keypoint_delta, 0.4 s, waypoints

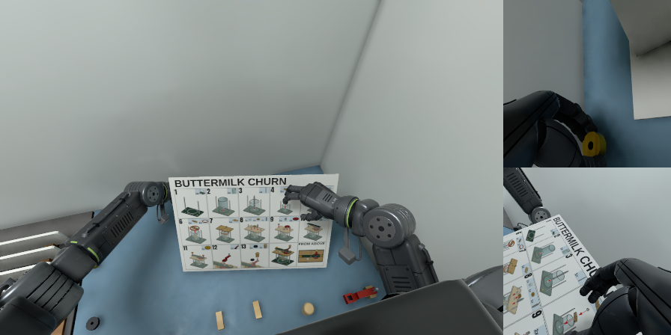R 106 502 272, -32 91 28, -68 -42 59, 42, tips 13 12 105, 20 67 106, 5 66 105, -8 34 55, -18 33 50. L -235 707 418, -17 97 18, -75 -1 -66, 23, tips 12 -21 104, 20 -57 105, 5 -57 105, -8 -33 51, -17 -33 46. Base. Camera 738, 0 79 62, 100 0 0

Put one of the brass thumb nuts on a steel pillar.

R500500500503502497497498502t500500500i500500500r500500500l499500499 L501484500511501510489500490t501491498i499506499m500504499r499498496l500498497 B500500500
